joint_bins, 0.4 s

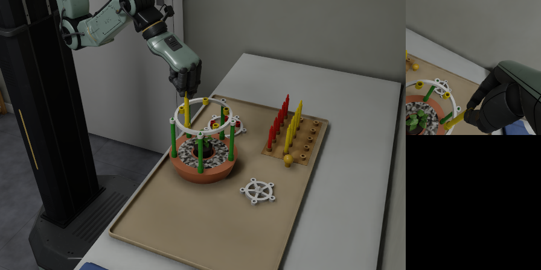R joints 15 0 127 3 -87 -3, 538 -88 302, 5 0 -100, 98 -18 5, 0, tips 20 46 148, 22 67 150, 8 54 76, -13 52 68. Torso joints 825. Base. Camera 1055 -924 907, -39 70 -60, 87 49 0

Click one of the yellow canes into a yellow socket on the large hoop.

128 126 122 128 135 128 0 126 128 128 128 128 128 128 128 127 128 128 128 128 128 128 128
